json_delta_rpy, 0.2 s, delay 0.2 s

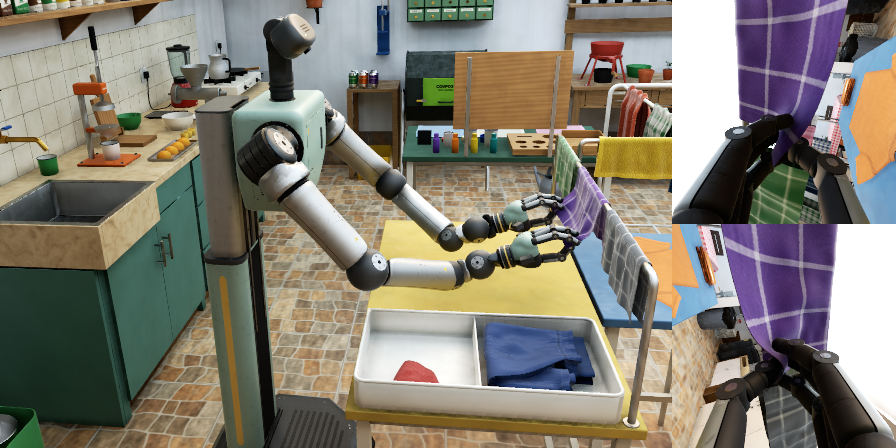R 791 -83 222, 94 0 35, -35 1 94, 0, tips 0 -8 146, 23 -4 145, 0 9 149, -23 -4 144. L 786 149 222, 94 0 35, 35 0 -94, 0, tips 0 4 145, 23 1 145, 0 -12 149, -23 1 145. Base. Camera 504 -1614 869, -18 91 -37, 98 18 -4

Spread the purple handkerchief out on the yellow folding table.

{"right": {"position": {"x": -12.6, "y": 0.0, "z": 16.0}, "rotation": {"roll": 0.1, "pitch": 2.1, "yaw": 0.0}}, "left": {"position": {"x": -11.1, "y": 0.4, "z": 15.9}, "rotation": {"roll": 0.1, "pitch": 2.1, "yaw": 0.0}}}
